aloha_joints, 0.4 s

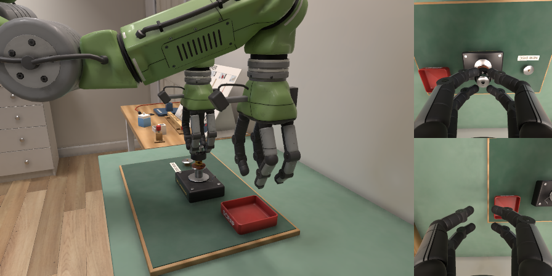R joints 12 0 64 47 124 142 22, 539 -297 166, 0 0 -100, -1 100 0, 31, tips 18 -24 147, 18 23 147, -18 23 147, -18 -23 147. L joints -30 21 25 66 122 145 60, 518 -51 130, 0 0 -100, 4 100 0, 14, tips 18 15 146, 18 -15 147, -18 -15 146, -18 15 146. Torso joints 730. Base. Camera 296 -670 369, 35 88 -32, 93 -37 0
[-0.517, 0.358, 0.431, 1.152, 2.138, 2.524, 1.046, 0.11, 0.018, 0.015, 0.146, 0.018, -0.015, 0.147, -0.018, -0.015, 0.146, -0.018, 0.015, 0.146, 0.211, 0.003, 1.112, 0.813, 2.165, 2.483, 0.378, 0.24, 0.018, -0.024, 0.147, 0.018, 0.023, 0.147, -0.018, 0.023, 0.147, -0.018, -0.023, 0.147, 0.730, 0.000, 0.000, 0.000]

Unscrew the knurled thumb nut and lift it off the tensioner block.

[-0.515, 0.306, 0.560, 1.049, 2.184, 2.468, 0.221, 0.11, 0.018, 0.015, 0.147, 0.018, -0.015, 0.147, -0.018, -0.015, 0.146, -0.018, 0.015, 0.146, 0.211, 0.003, 1.112, 0.813, 2.165, 2.483, 0.378, 0.25, 0.018, -0.024, 0.147, 0.018, 0.024, 0.147, -0.018, 0.024, 0.147, -0.018, -0.024, 0.147, 0.730, 0.000, 0.000, 0.000]
